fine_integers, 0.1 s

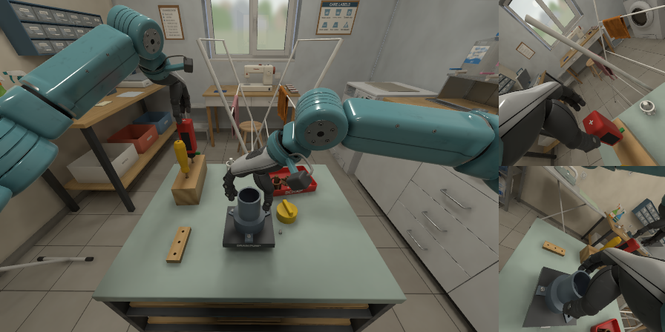R 476 1 998, 0 0 -100, 45 89 0, 66, tips 15 6 124, 24 87 125, 7 87 125. L 722 200 1106, 5 1 -100, -100 -6 -5, 64, tips 15 -7 125, 24 -87 126, 6 -86 126. Base. Head 0 35. Camera 196 0 1284, 82 0 -57, 0 -100 0
47596,63,99782,7248,30511,-38,6583,1505,608,12437,2414,8698,12538,689,8685,12546,72228,20017,110628,-22511,21263,-480,6417,1505,-745,12450,2351,-8696,12572,625,-8628,12552,0,0,0,-9,6120

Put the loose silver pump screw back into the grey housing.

47596,63,101082,7248,30510,-37,6630,1480,582,12436,2411,8721,12537,684,8708,12548,72228,20016,110625,-22511,21263,-479,6432,1523,-740,12450,2352,-8707,12572,631,-8653,12548,-13,-11,1,-11,6123
